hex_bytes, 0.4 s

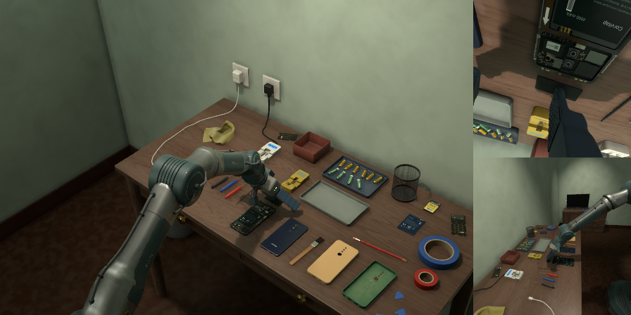R 48 1274 1389, 35 87 35, -73 2 68, 84. Camera 1295, -4 62 78, 100 6 0

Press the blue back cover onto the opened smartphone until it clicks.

8BE6B46127B687082A111
